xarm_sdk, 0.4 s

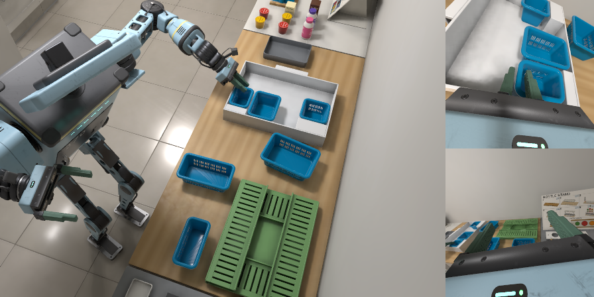R 433 -256 397, 88 47 -7, 47 -88 2, 110. L 429 549 69, 80 15 -58, 25 -96 10, 22. Base. Camera 961 -455 1258, -30 48 -82, 83 55 2
right.set_servo_cartesian([432.9, -256.0, 396.6, 165.3, -85.9, 42.6])
right.set_gripper_position(850)
left.set_servo_cartesian([428.6, 548.9, 68.7, 170.2, -53.6, 22.6])
left.set_gripper_position(167)
base.move(0.0, 0.0, 0.0)

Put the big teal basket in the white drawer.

right.set_servo_cartesian([432.9, -256.0, 396.5, 165.5, -85.9, 42.4])
left.set_servo_cartesian([429.3, 548.7, 78.7, 170.1, -53.6, 22.7])
base.move(0.0, 0.2, 0.0)
